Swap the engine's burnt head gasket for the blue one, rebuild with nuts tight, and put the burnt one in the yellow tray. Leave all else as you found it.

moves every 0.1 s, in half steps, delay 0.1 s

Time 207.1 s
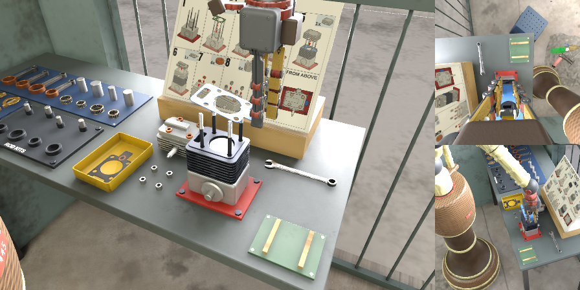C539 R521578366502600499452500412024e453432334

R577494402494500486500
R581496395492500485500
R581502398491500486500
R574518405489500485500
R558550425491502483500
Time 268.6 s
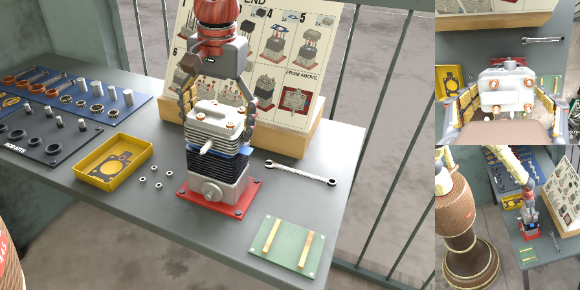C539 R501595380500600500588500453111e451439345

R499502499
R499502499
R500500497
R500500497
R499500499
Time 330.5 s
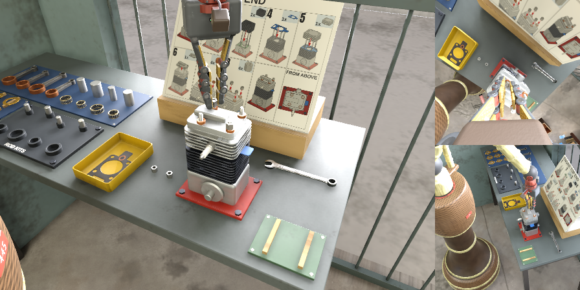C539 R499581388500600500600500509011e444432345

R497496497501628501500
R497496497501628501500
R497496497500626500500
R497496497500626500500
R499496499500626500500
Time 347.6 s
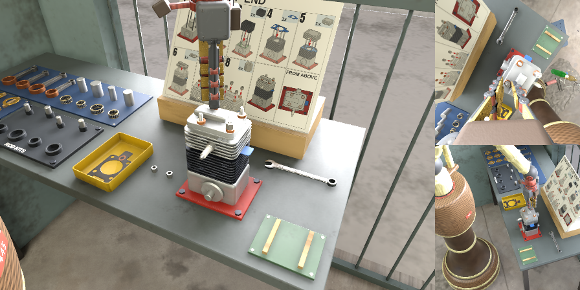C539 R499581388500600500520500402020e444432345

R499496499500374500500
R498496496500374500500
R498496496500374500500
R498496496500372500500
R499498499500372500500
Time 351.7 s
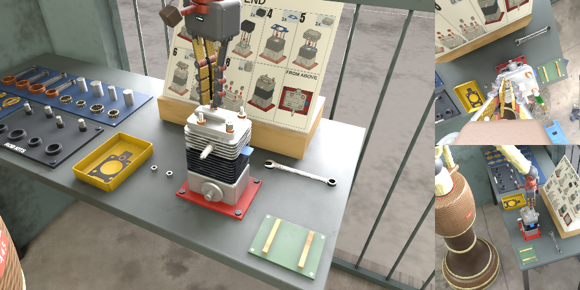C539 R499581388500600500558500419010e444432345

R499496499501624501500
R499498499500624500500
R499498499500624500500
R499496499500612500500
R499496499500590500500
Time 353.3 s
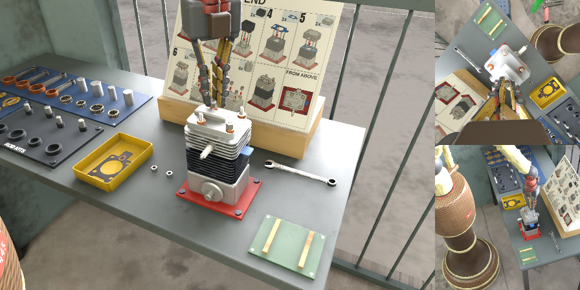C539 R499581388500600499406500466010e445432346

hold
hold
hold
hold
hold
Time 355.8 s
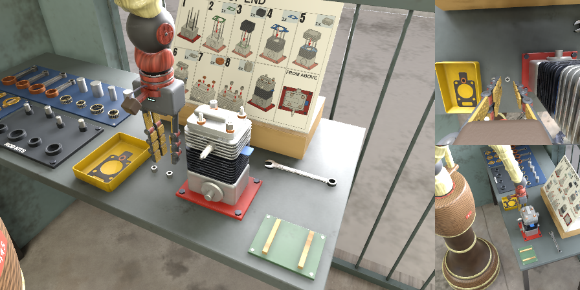C539 R472621391499600500589501453029e445453361

R500514497
R498502496
hold
hold
hold
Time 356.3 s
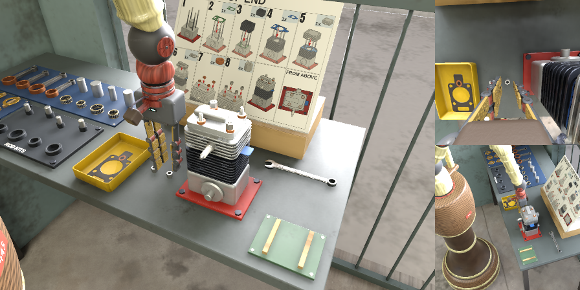C539 R472625391500600500588500453029e446457363

hold
hold
R497512497500500500495
R497526497
R496534496
R500526497
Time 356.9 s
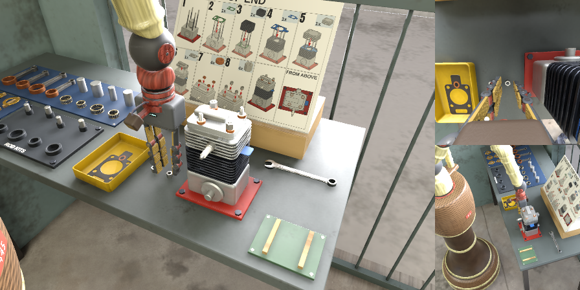C539 R472628391499600500588500453029e447460364

R498514496
hold
R499496499
R499496499501500499483
R499498499
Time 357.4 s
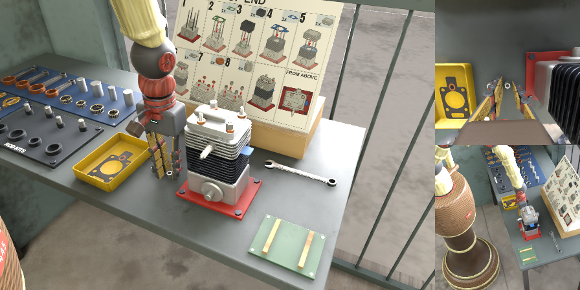C539 R472632391500600500588500453023e448463365

hold
hold
hold
hold
hold
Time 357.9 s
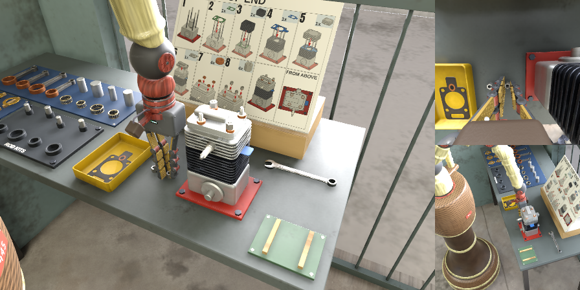C539 R472632391500600500588500453012e448463365

hold
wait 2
R500478497
R500454497
R499420499
R497400497
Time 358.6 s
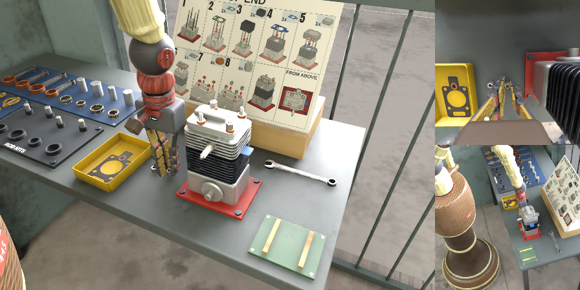C539 R472628391500600501588500453012e447460364

R499398499
R500410497499496501500
R500424497497478500500
R501426501497454500500
R499410499499428501500
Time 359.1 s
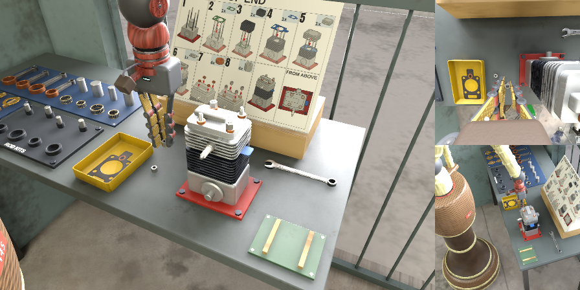C539 R472606391501600501591500458012e440442357

R501386499499406501500
R505374494500392500500
R512380487500386500500
R534406472499384501500
R558436458497386500500
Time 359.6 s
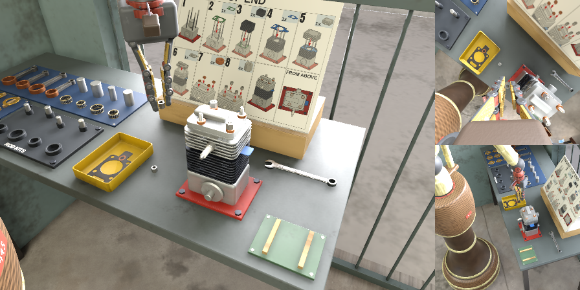C539 R473580390501600501594499535012e431425346

R576468447497396500500
R580486446500410500500
R563504452500432500500
R541514464500452497500
R519522479500474497500
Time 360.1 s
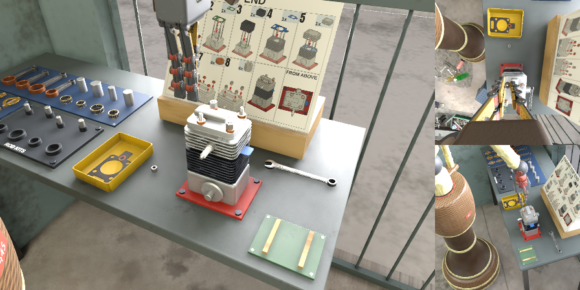C539 R490572379499600501537500593012e436422338

R508522491500488497500
R501516496
hold
R500498497500500500500
hold
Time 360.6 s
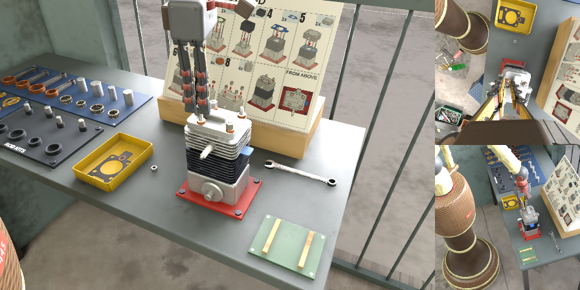C539 R493577376500600500525500597012e440425338

hold
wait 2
R497498497
R497500497
R497504497
R500506497
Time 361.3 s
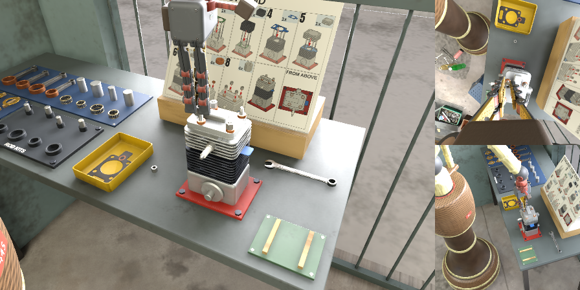C539 R493578376500600500525500597012e440425338

R500508497
R500508497
R497508497
hold
R497500497
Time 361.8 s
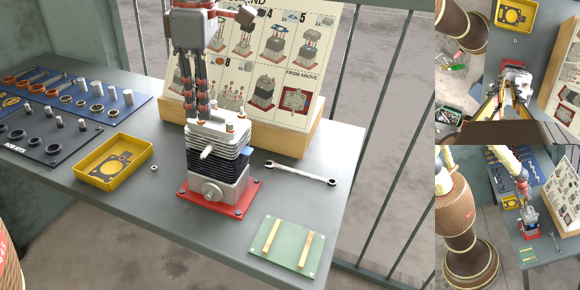C539 R493580376500600500525500597012e441427339

hold
R499498499
R499500499
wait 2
R500500497500550500500
R500500497500600500500
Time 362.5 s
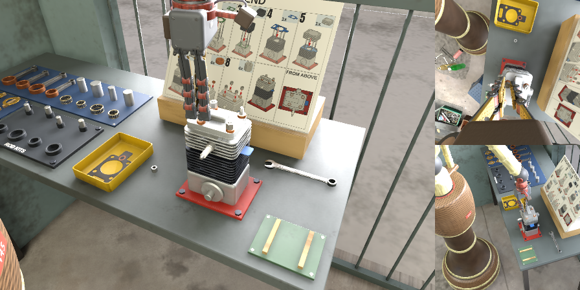C539 R493581376500600500527500596012e441427340

R500500497500628500500
R498500496501628499500
R498500496501630499500
R498500496500630500500
R497500497501630501500
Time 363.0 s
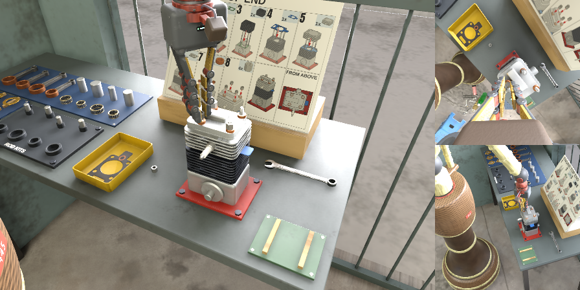C539 R493581376501600500594500533012e441427340

R497500497501630501500
R496500496501630499500
R496500496500630500500
R496500496501630501500
R496500496501630501500
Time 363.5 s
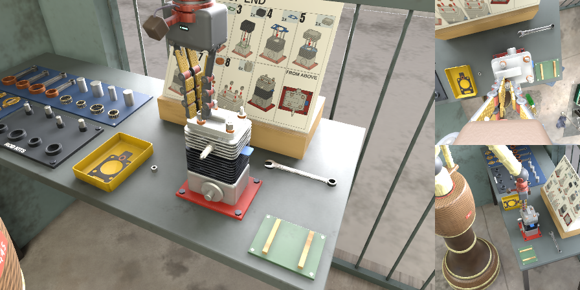C539 R493581376501600500572499430012e441427340

R494500497501630501500
R494498497501630501500
R494498497501630501500
R496498499501630501500
R496498499501630499500
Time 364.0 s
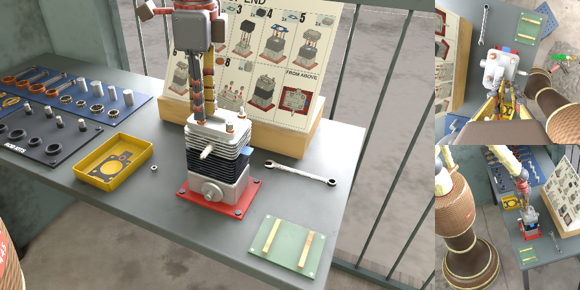C539 R493581376500600500469500405012e441427340

R496498499501630499500
R494498500503628500500
R497498500503628500500
R497498500501630501500
R497498500501622501510
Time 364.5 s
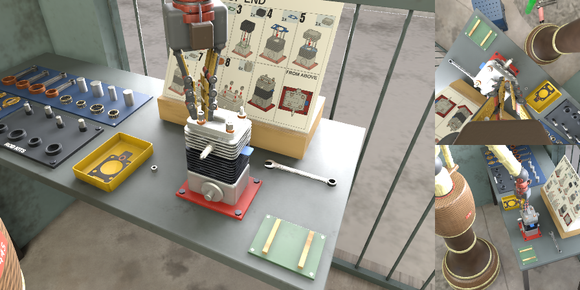C539 R493581376500600500401500485012e441427340

R497498500501582499508
hold
hold
R497498500501500501500
hold
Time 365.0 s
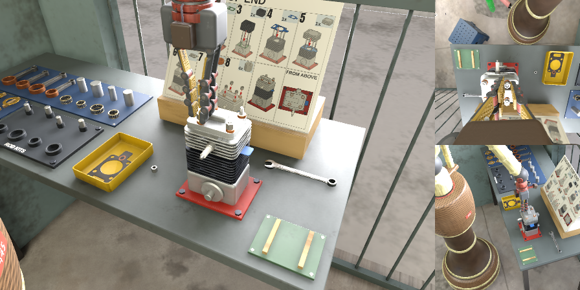C539 R493581376501600499409501542017e441427340

R500496494501492501500
R500496494500452500500
R498496496500406500500
R499496499500380500500
R499496499500374500500
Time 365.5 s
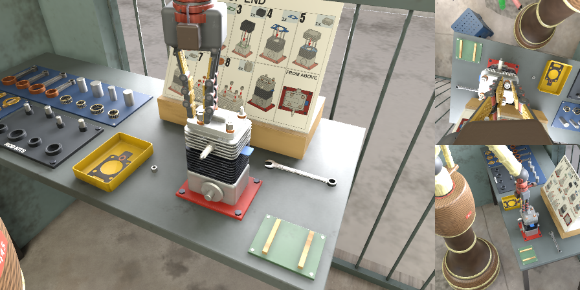C539 R493581376500600500401500512020e441427340

R499496499500374500500
R497496497500374500500
R498496496500374500500
R498496496500374500500
R500496497500374500500
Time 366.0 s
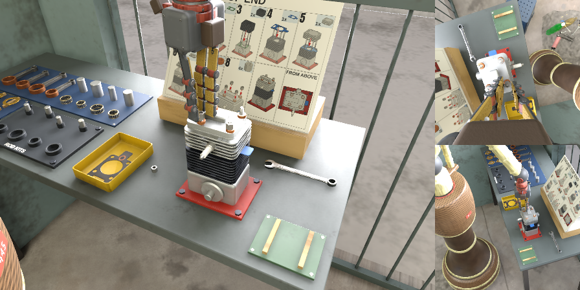C539 R493581376500600500443500418020e441427340

R499496499500374500500
R499498499500374500500
R497498497500374500500
R498496496500372500500
R500496497500372500500
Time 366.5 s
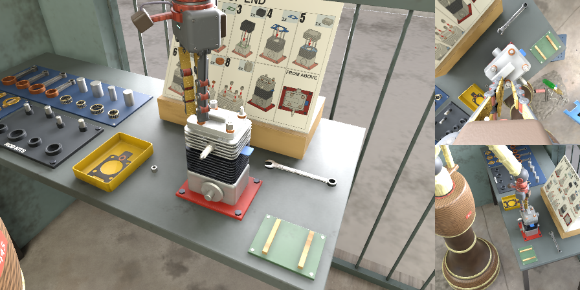C539 R493581376500600500547500412020e441427340

R500496497500374500500
R499496499500374500500
R497496497500374500500
R497496497500374500500
R498496496500374500500
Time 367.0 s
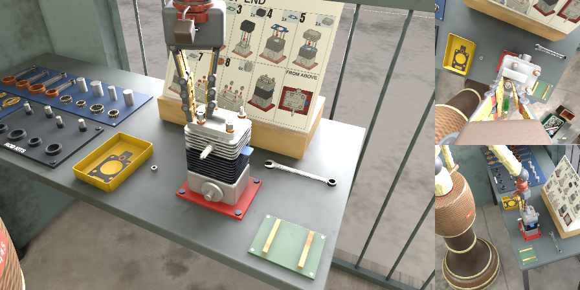C539 R493581376500600500600500501020e441427340

R500496497500374500500
R500496497500374500500
R499498499501374499500
R499496499501374499500
R497496497500382500500
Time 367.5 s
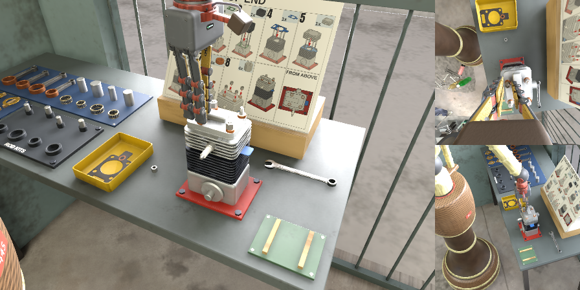C539 R493581376500600500546500589020e441427340

R497496497500422500500
R498498496500466500500
hold
R500496497
hold
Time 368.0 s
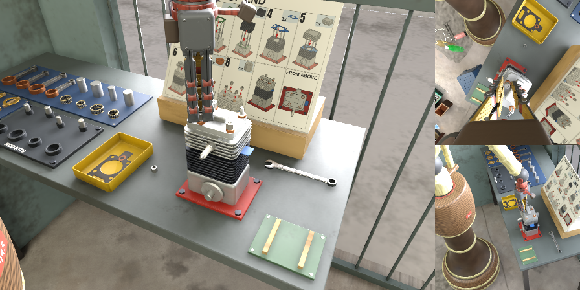C539 R493581376500600500490500599020e441427340

R499496499500500500488
hold
hold
hold
hold
hold
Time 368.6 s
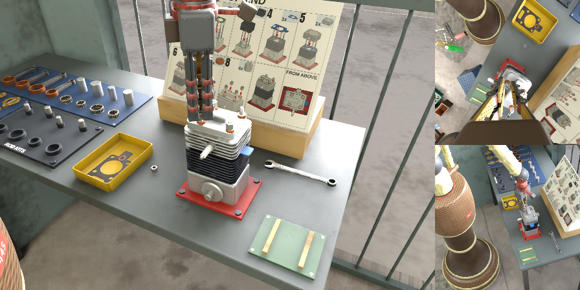C539 R493581376500600500490500600013e441427340

hold
hold
hold
hold
R499496499501526499500
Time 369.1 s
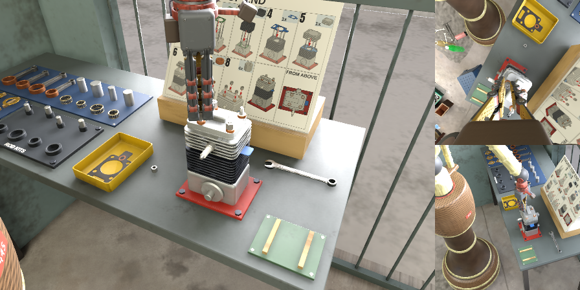C539 R493581376500600499490501600012e441427340

R499496499501574499500
R499496499501610499500
R499496499501624501500
R497496497501628501500
R497496497500628500500
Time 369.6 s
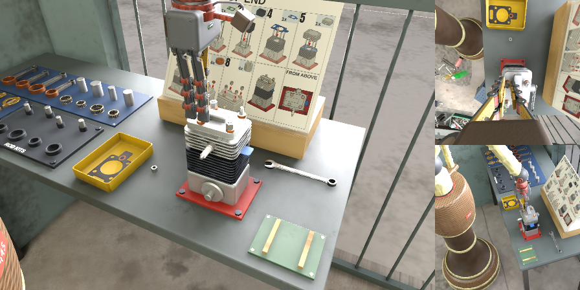C539 R493581376500600500551500586012e441427340

R497496497500626500500
R497496497500626500500
R497496497503626500500
R497496497503626500500
R497496497501626501500
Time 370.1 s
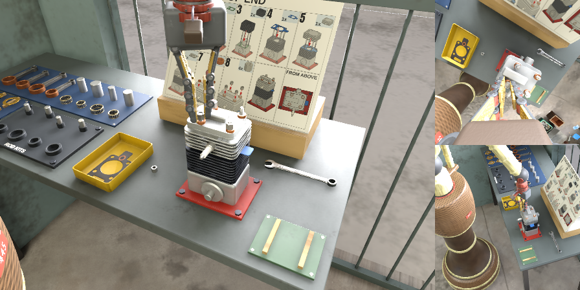C539 R493581376500600500600500494012e441427340

R497496497500628500500
R497496497500628500500
R496496499501626501500
R496496499501626501500
R496496499501626501500
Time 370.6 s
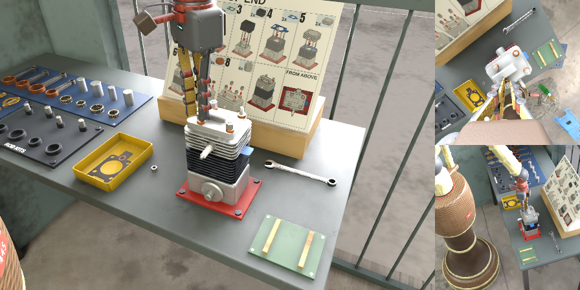C539 R493581376500600500541499409012e441427340

R496496499501626501500
R496496499503626500500
R496496499501626499500
R496496499501626501500
R496496499501628501500
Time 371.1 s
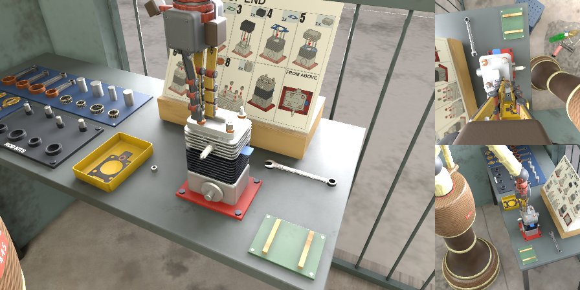C539 R493581376501600499438500421012e441427340

R496496499503628500500
R497496500501626499500
R497496500500626500500
R497496500501600501510
R497496500503554500508
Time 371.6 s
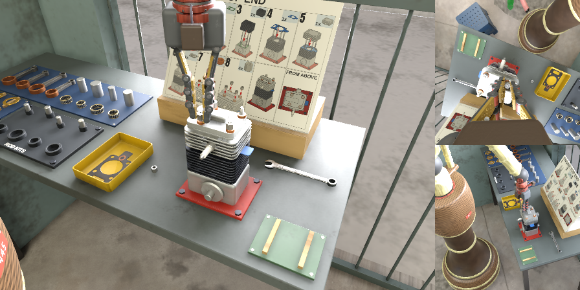C539 R493581376500600499402500519012e441427340

hold
R499496499500502500500
hold
hold
R498498496500472500500
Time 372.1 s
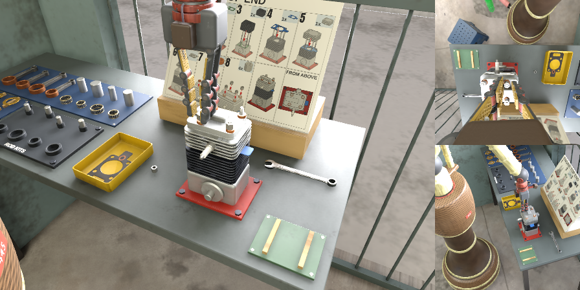C539 R493581377500600500409500542020e441427340

R498496496500426500500
R497496497500390500500
R499496499500376500500
R497496497500374500500
R500496497500374500500
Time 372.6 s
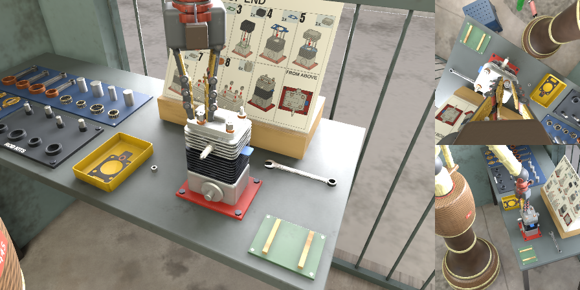C539 R493581376500600500402500480020e441427340

R498496496500374500500
R500496497500374500500
R498496496500374500500
R500496497500374500500
R497498497500372500500
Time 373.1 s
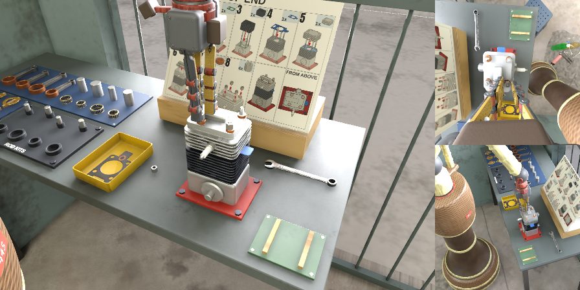C539 R493581376500600500473500404020e441427340

R499496499500372500500
R497496497500374500500
R500496497500374500500
R498498496500374500500
R500496497500374500500
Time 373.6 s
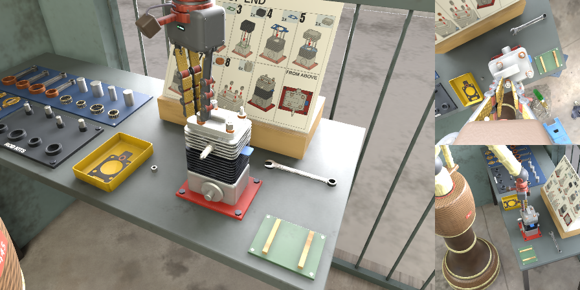C539 R493581376500600500573500431020e441427339

R499496499500374500500
R499496499499374499500
R497496497499374499500
R497496497500374500500
R498496496500374500500
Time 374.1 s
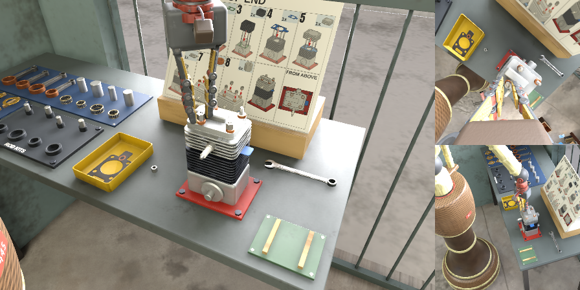C539 R493581376500600500594500533020e441427340

R500498497500374500500
R500496497500372500500
R499496499500372500500
R497496497500400500500
R497496497500446500500
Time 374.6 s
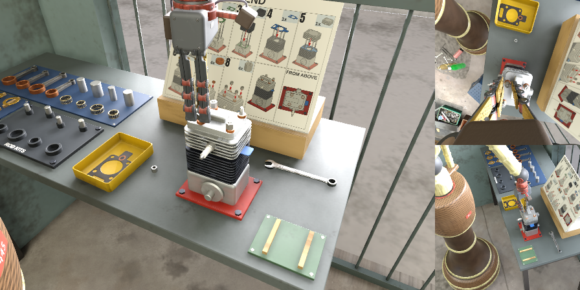C539 R493581376500600500514500599020e441427340

hold
hold
hold
R500498497501502499488
hold
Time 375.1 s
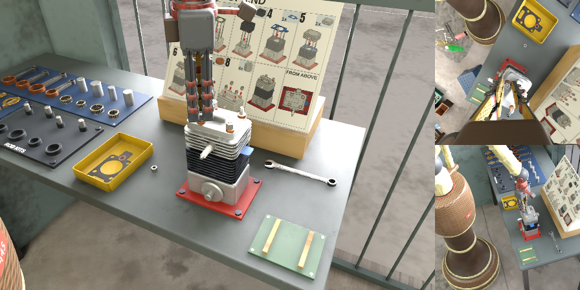C539 R493581376500600500490500600020e441427340

R497496497500500500500
hold
hold
hold
hold
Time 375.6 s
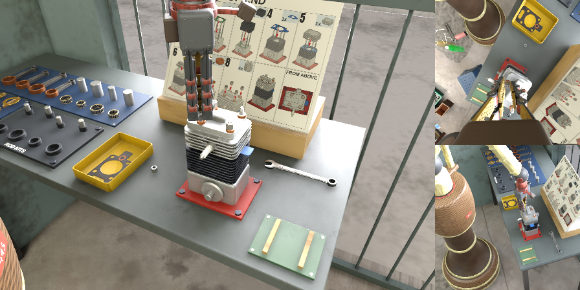C539 R493581376500600499491501600013e441427340

hold
hold
hold
R499496499501526501500
R499498499503572500500
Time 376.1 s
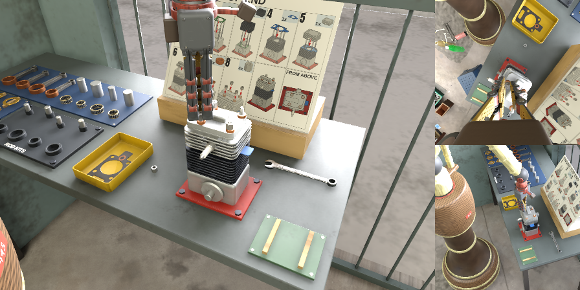C539 R493581376500600499491501600012e441427340

R499498499501610499500
R499498499501624499500
R499498499501626501500
R498498496501626501500
R498498496500628500500
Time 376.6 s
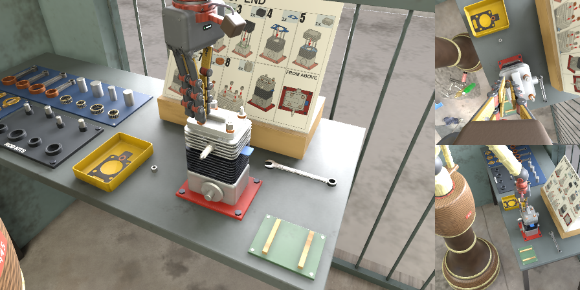C539 R493581376500600500576500565012e441427340

R497498497500628500500
R497498497500626500500
R497498497501626501500
R496498496500626500500
R496498496500626500500
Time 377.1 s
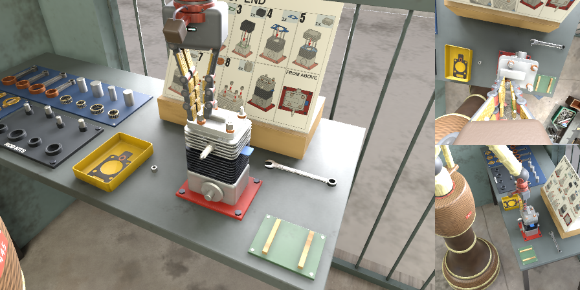C539 R493581376500600500593500462012e441427340

R496498496500626500500
R496498496503626500500
R494498497501626499500
R494498497500626500500
R496498499501626501500
